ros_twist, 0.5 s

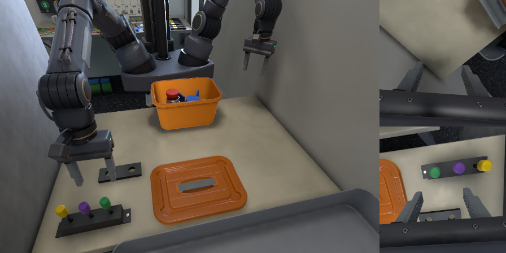R 671 -330 142, 18 -2 -98, -15 -99 0, 68. L 360 302 207, 0 0 -100, -81 -59 0, 65. Base. Camera 1025 -209 557, -72 25 -64, 32 95 1

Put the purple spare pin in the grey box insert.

right_twist: {linear: {x: 0.062, y: -0.074, z: -0.016}, angular: {x: -0.01, y: -0.03, z: 0.05}}
right_gripper: {position: 0.068}
left_twist: {linear: {x: 0.000, y: -0.001, z: 0.000}, angular: {x: 0.00, y: 0.00, z: 0.00}}
left_gripper: {position: 0.065}
cmd_vel: {linear: {x: 0.000, y: 0.000}, angular: {z: 0.000}}
